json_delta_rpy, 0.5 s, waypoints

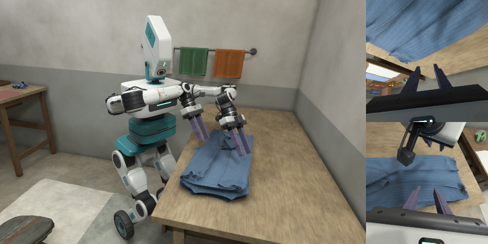R 455 -1 938, 59 4 -81, 22 -97 11, 45. L 665 31 939, 64 -15 -75, 8 99 -13, 45. Base. Camera 1104 -782 1432, -66 65 -38, 69 72 3

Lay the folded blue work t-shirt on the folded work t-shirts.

{"right": {"position": {"x": -46.1, "y": 134.1, "z": 0.8}, "rotation": {"roll": 2.5, "pitch": 1.2, "yaw": -2.4}}, "left": {"position": {"x": -36.3, "y": 78.3, "z": 0.4}, "rotation": {"roll": 3.3, "pitch": 0.6, "yaw": -7.4}}}
